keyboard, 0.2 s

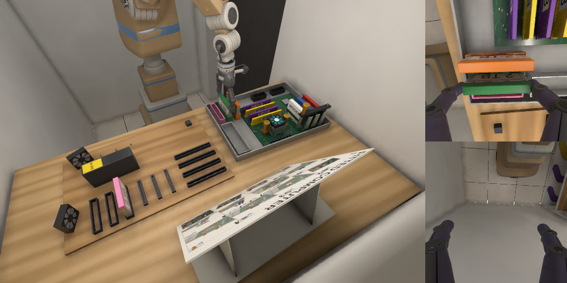R -822 223 1123, 0 100 0, 45 0 -89, 126, tips 0 -74 146, 0 74 147. L 35 527 655, 0 100 0, 39 0 -92, 93, tips 0 56 145, 0 -53 146. Base. Camera 602, -2 76 64, 100 3 0

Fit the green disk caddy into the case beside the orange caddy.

R> d1 L> r5 x15
